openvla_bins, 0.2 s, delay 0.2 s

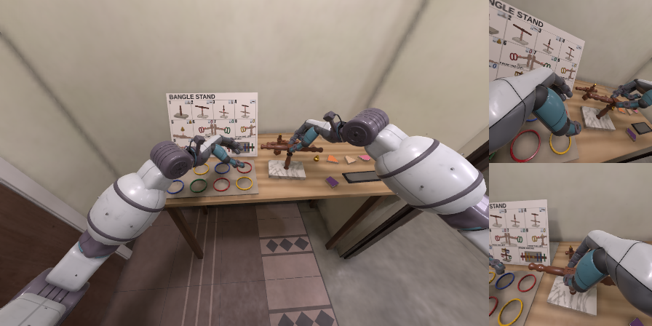R 194 -70 654, -58 53 62, 11 -70 70, 7, tips 22 39 153, 24 77 154, 9 56 78. L -21 -26 621, 82 34 46, 11 69 -71, 67, tips 22 -14 153, 30 -102 155, 6 -102 155. Base. Camera 555, 0 -72 -70

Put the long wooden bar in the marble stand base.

128 131 131 128 128 128 0 128 128 128 128 128 128 128 128 128 128 128 128 128 128 128 144 128 128 128 128 128 128 128 128 128 128 128 128
